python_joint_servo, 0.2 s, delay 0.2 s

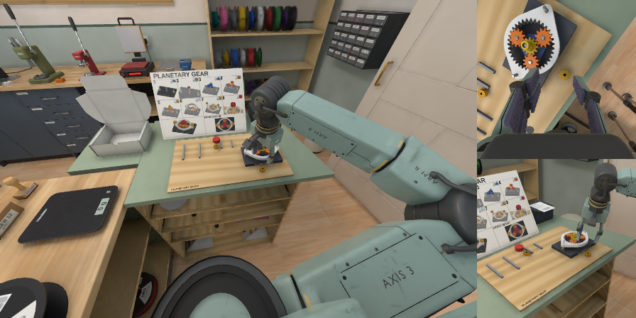R joints 92 104 -72 121 -82 90 -82, 620 -213 99, 24 -13 -96, -89 -43 -16, 53. Torso joints 618. Camera 235 -20 491, 69 -18 -70, -25 -97 0
arm.servo_j([1.610, 1.818, -1.252, 2.120, -1.431, 1.569, -1.439])
arm.gripper.move(0.053)
torso.move(0.618)

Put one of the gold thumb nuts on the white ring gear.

arm.servo_j([1.715, 1.800, -1.173, 2.294, -1.477, 1.553, -1.610])
arm.gripper.move(0.036)
